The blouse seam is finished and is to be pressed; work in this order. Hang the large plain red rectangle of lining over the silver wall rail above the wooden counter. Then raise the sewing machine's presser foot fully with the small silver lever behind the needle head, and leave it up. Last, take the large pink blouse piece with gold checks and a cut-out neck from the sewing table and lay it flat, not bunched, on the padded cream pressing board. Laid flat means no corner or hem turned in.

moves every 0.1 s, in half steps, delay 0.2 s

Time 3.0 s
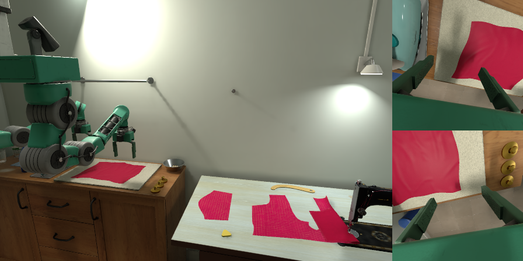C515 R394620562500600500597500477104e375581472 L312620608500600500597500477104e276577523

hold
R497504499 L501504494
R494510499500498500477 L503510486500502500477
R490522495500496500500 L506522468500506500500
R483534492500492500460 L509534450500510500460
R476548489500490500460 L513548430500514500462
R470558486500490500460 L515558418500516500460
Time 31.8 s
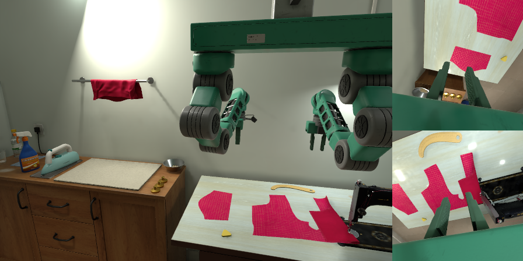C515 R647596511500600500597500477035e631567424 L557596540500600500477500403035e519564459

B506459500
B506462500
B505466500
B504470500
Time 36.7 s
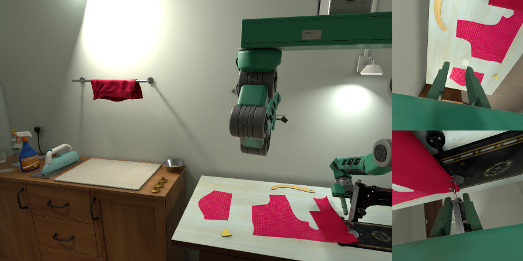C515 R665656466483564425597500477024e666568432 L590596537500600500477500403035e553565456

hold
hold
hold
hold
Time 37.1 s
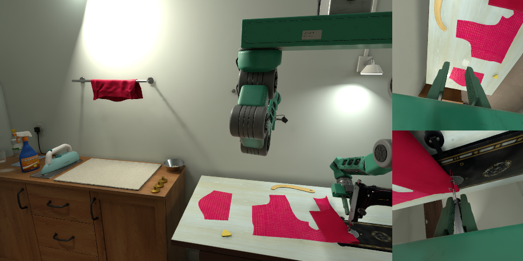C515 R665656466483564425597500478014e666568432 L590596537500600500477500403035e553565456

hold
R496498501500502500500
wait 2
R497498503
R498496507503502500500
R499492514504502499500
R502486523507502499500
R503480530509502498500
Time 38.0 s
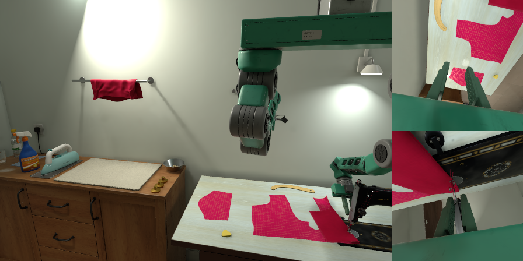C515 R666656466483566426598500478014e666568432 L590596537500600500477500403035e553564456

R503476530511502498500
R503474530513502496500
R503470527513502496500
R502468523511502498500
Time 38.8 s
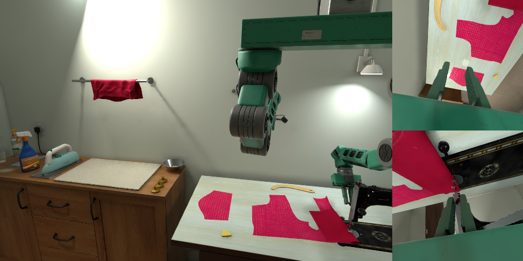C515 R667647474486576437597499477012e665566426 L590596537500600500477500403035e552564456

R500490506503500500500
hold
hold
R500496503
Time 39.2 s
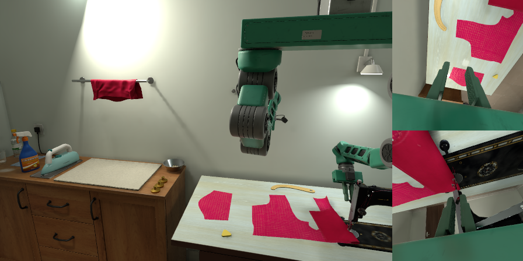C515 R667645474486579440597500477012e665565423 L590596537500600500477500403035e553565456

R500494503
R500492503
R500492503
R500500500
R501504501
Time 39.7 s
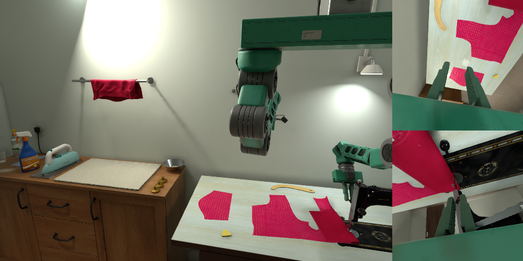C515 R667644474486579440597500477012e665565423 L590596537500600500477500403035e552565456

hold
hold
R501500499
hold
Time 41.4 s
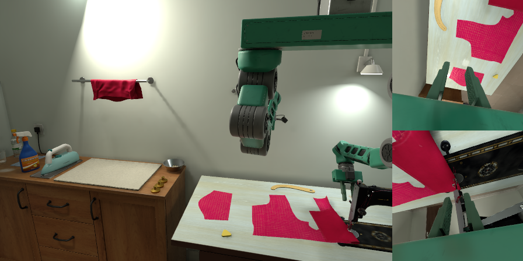C515 R667644474486579440597500477027e665565423 L590596537500600500477500403035e553565456

R500518494
R500512497
hold
hold
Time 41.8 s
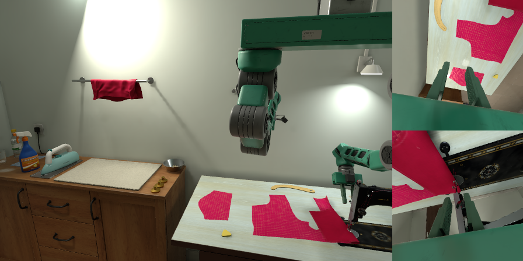C515 R667648474486579440597500477025e665567423 L590596537500600500477500403035e553565456

hold
hold
hold
hold
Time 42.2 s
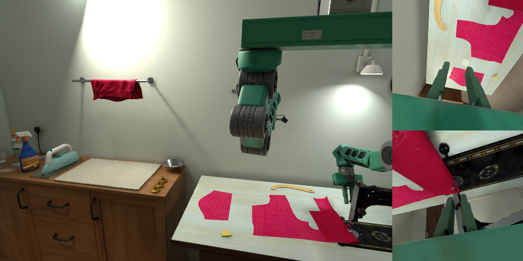C515 R667648473486579440597500477014e665567423 L590596537500600500477500403035e553565456

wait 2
R497498500
R497496500
R497494500
R497492500
R500500500500500500500
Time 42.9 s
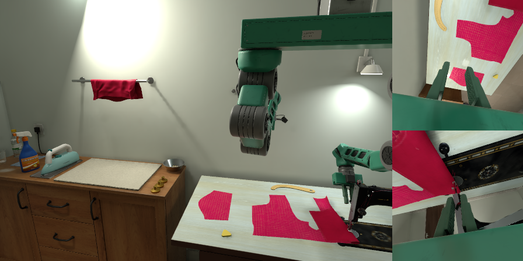C515 R667648473487579440597499478014e665567422 L590596537500600500477500403035e552565456

R499500501
R497500500499500501500
hold
hold
hold
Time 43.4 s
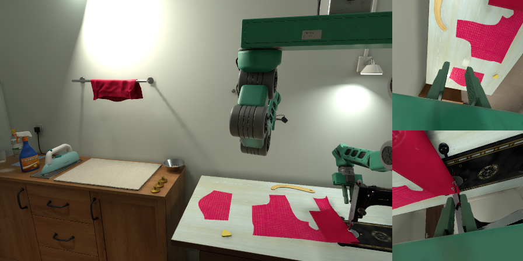C515 R667648473487579440597499477014e665567423 L590596537500600500477500403035e552564456

R497496500
R497494500
R497492500
R497490500
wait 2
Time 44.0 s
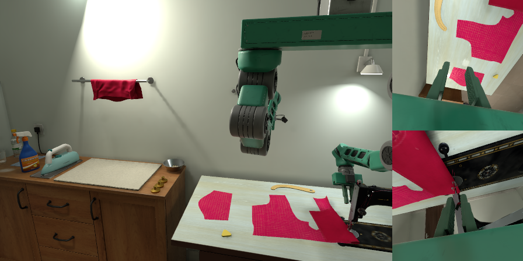C515 R667648473487579440597499478014e665567422 L590596537500600500477500403035e553565456

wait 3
R497492500500502503510
hold
R497494500497502503509
hold
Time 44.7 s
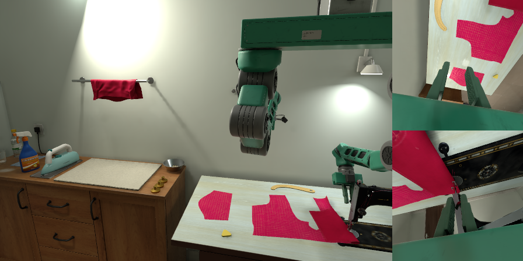C515 R667647473487579441597499478014e665567422 L590596537500600500477500403035e553564456

R499496501499500501500
hold
R500500500500500500507
R501500504501498501500 L500504500
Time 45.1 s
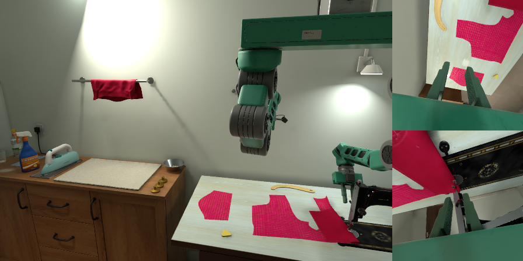C515 R667647474486579440597500477023e665566422 L590596537500600500477500403035e552565456

R502498511501496501509 L503510500
R507494526503490503500 L507522499
R510490542505486503500 L510534499500500500497
R512490556508478506500 L513548499e497518494
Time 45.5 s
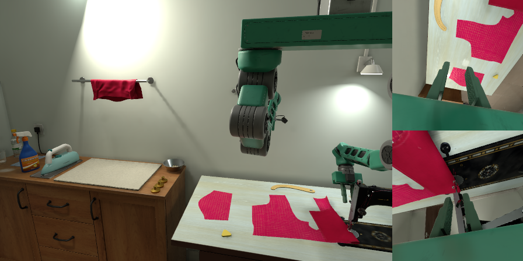C515 R667647474486579440598500478024e665566423 L590597537500600500477500403035e552565456

R512492562511472506500 L514556498500498500500
R506494561514468509500 L516560497500496500500
R502500557514466509500 L516556497501496499500
R497504554515464511500 L513554496500494500500
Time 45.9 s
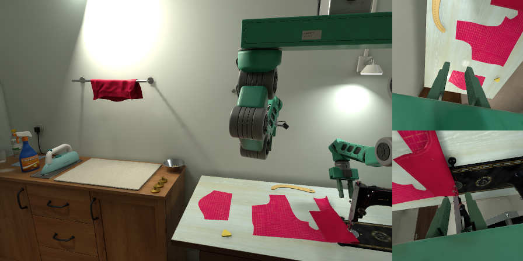C515 R669645484492582443600505492032e666566430 L593606537500600500477500403032e552569455

R493508552516462509500 L513552496500494500500
R491508551516462509500 L513552496500494500500
R493510549515462511500 L514554495500494500500
R493508552515462511500 L513554494500492500500
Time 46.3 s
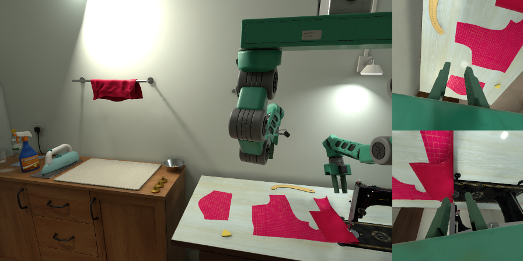C515 R669645495499587450598511517032e666567435 L595616536500600500481500402032e552573455

R493508552516462509500e496498514 L513552496501492499500
R490508552516462509500 L513552496501494499500
R490510549515462511500 L513552496499494499500
R491510551515462511500 L513552496499494499500
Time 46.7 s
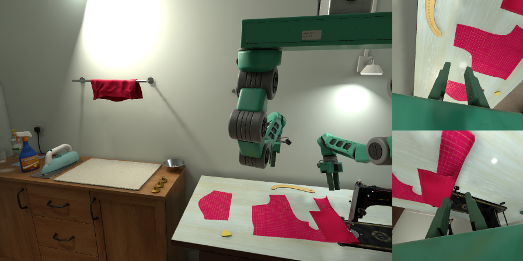C515 R668647505505591460589514543032e665568439 L598627535499600500486500401032e552577454

R493510549516462509500 L514552498500494500500
R492516542516462509500 L516556497
R492522534515462511500 L516558497500498500500
R494530529516462512500 L517558501501498499500
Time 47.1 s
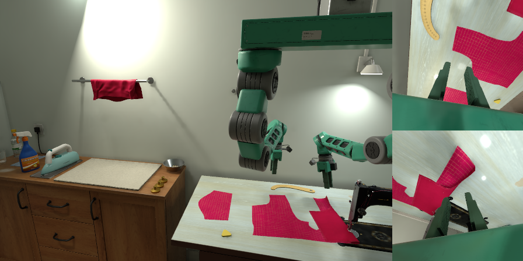C515 R666649516508596472571514569032e664569441 L601639535500600500490500400032e552580454

R496534522515464511500 L518558502
R495536518516464509500 L520558501
R495536518516462509500 L520560501
R495536518515464511500 L518558502
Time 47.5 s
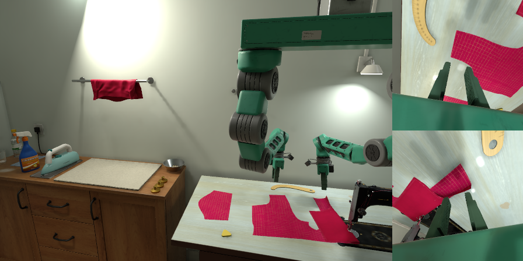C515 R665654521507598483553511584032e664571440 L604649535500600500491500400032e553581455

R495536518515466511500 L517558501
R496534514512472508500 L514552501
R497532508510480505500 L511544501
R500524506505488503500 L506532500
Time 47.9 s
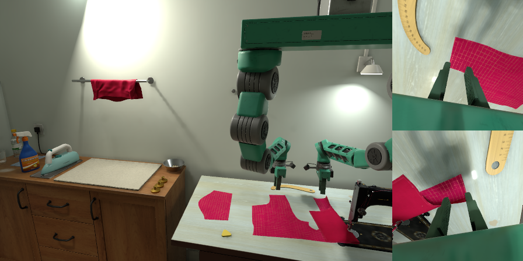C515 R664663525502600495528504596032e665574437 L608662535500600500491500400032e555583459

R498516504 L501518501
L500508500
hold
L500500500
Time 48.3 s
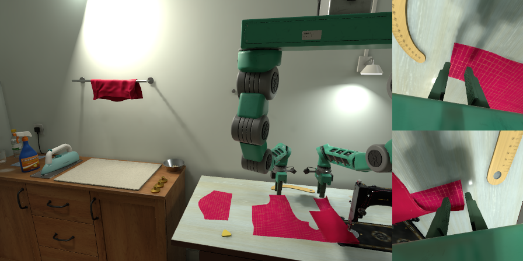C515 R664667526501600499520501598032e665574437 L609668535500600500491500400032e556584460

hold
hold
hold
R501502499
R501506499 L501504501
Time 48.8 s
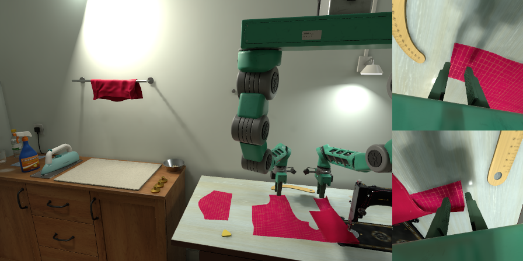C515 R663667526501600499520501598032e665575437 L609668535500600500491500400032e556584460

R501510499 L503508503
R500512500 L503510503
R501512499 L504508502
R500512497 L504508502
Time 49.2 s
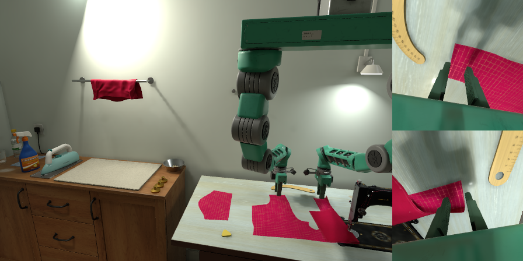C515 R664668526501600499520501598032e665575437 L609669535500600500491500400032e556584460

R501512499 L504508502
R500512500 L501510501
R500512500 L499512501
R499512499 L499514501
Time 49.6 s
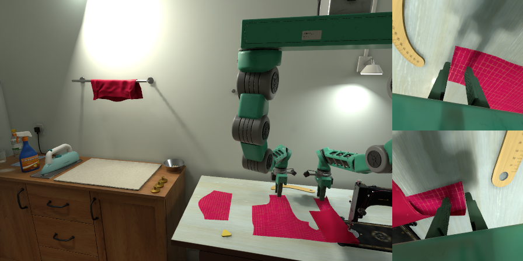C515 R664671526501600499521501598032e665575438 L610671536500600500491500400032e557584461

R500514500 L500512500
R500512500 L500512500
R500512500 L500512500
R500500497 L499500499
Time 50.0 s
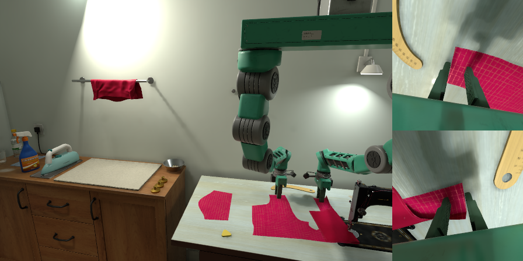C515 R664673526501600499520501598032e665576438 L610673536500600500491500400031e557584461

hold
hold
hold
hold
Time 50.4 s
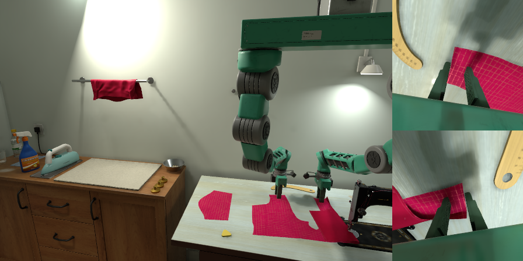C515 R664673525501600498521501598032e665576438 L610673536500600500491500400032e557584461

hold
R500508500500500500490 L500508500500500500490
R500514500500500500490 L500514500500500500490
R500516500500500500490 L499516499500500500490
R500518494 L496518496
R500518492500500500490 L496518493500500500490
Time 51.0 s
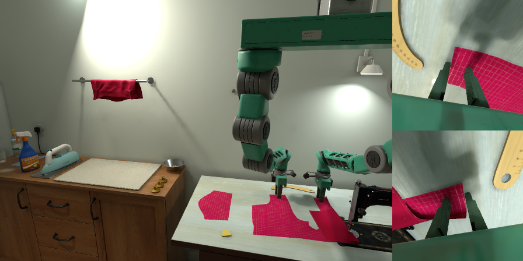C515 R664673526501600499520501598032e665576439 L610673537500600500491500400031e558584462

R500518492500500500490 L495518494500500500490
R502516493500500500492 L495516494500500500490
R502514493500500497494 L495514494501500501493
L495514494501500501495
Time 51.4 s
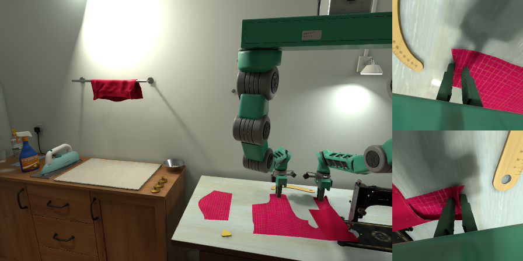C515 R664674526500600499520501598011e665576439 L611674537501600500491500400014e558584462

hold
hold
hold
R497510494 L493508495
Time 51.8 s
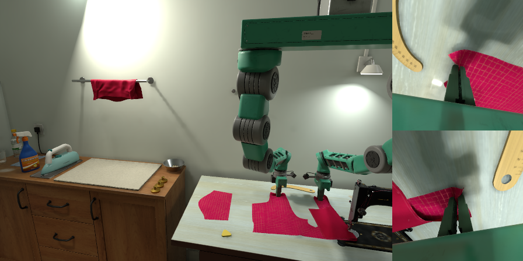C515 R664674526501600499520501598006e665576439 L611674537500600500491500400002e558584462

R493504495 L489502497
R484496501 L480494502
R476484506 L474482507
R469470514 L469468514
R466460517 L466460517
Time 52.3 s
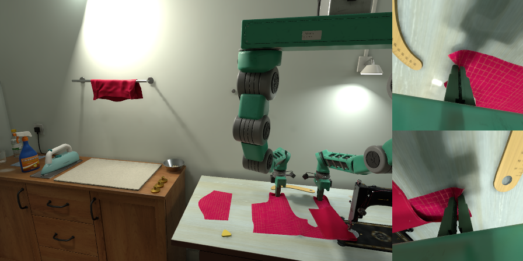C515 R663674526501600499520501598006e665576439 L609674536500600500491500400002e557585461

R464452511 L462452512
R464444505501500501500 L463446506500502500500
R471434494503500500500 L467434500503506500500
R477426486504500499500 L471426491504506499500
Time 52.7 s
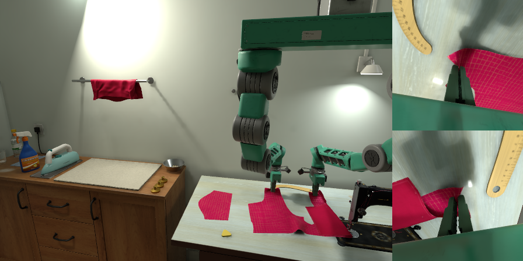C515 R656667529501600499520501598006e664575440 L602667539500600500491500400002e555584459

R483416475507502499500 L473414481506508500500
R486408467507502499500 L475408474506510500500
R489404461507502499500 L478404472508512500500
R489402461507502499500 L478402469507510499500
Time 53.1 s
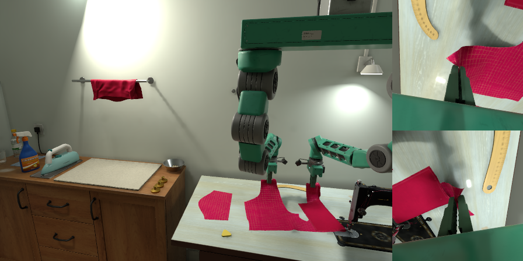C515 R651650526501600504521496598006e664572429 L595650537501600504486504401002e550582450

R487402455507502499500 L477402465507510499500
R484404452509502498500 L477402459507508499500
R483406448509500498500e517494442 L477406451508506500500
R481406442509500498500 L476404446508502500500
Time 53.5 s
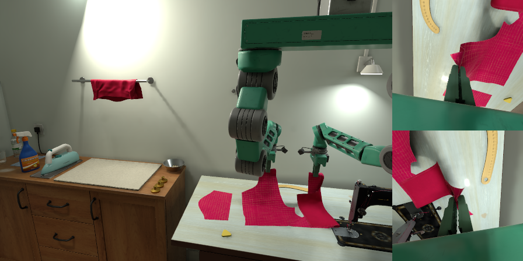C515 R649633519502600509522491597006e666569421 L591633532503600509480509402002e546579443

R478406439509500498500 L475406442508502500500
R477406438509500498500 L475404439510500499500
R477408438509500498500 L475408436509500498500
R475408436509500498500e518492478 L475408436509500498500e467504460
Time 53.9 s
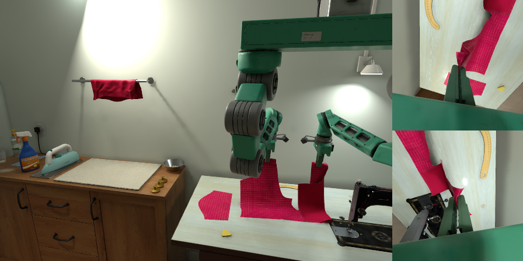C515 R645614508503599516522484596006e670566409 L587614522504599515478516404002e539574432

R477408438507500496500 L475410439509500498500e467506466
R479414441507500496500 L479414444509500498500
R482428447506500497500 L479428449506500500500
R484444458504500499500 L483442457504500502500
